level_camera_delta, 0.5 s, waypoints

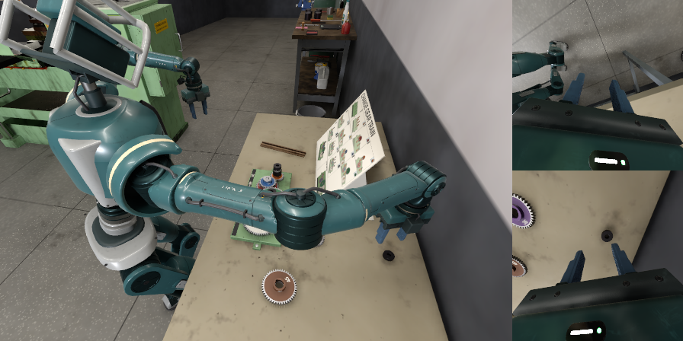R 337 582 387, -1 100 0, 99 1 15, 50. L -272 555 1032, 0 100 0, 77 0 64, 46. Base. Camera 687, -2 66 75, 100 3 0

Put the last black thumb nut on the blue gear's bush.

R524544499499493499500 L500500500 B500500500
